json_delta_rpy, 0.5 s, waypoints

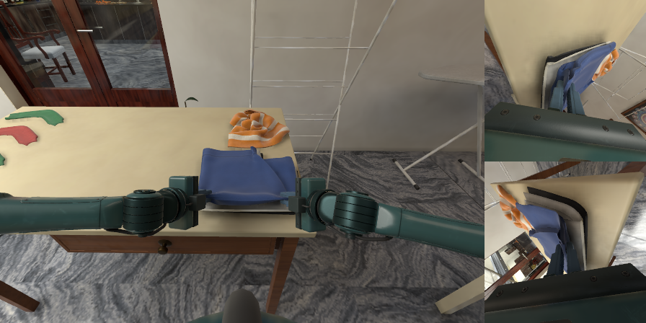R 479 -113 219, 68 37 -63, -68 0 -74, 8. L 486 94 219, 70 -36 -62, 67 0 75, 9. Base. Head 0 40. Camera 114 0 651, 76 0 -64, 0 -100 0

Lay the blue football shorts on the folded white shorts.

{"right": {"position": {"x": -0.9, "y": -0.6, "z": 1.9}, "rotation": {"roll": 0.1, "pitch": 0.0, "yaw": 0.1}, "grip": 0.25}, "left": {"position": {"x": -1.0, "y": -0.5, "z": 1.0}, "rotation": {"roll": -0.2, "pitch": -0.1, "yaw": -0.1}, "grip": 0.23}, "base": {"forward": -0.2, "left": -0.3, "turn_left": 0.0}, "head": {"pan": 1.0, "tilt": 0.0}}
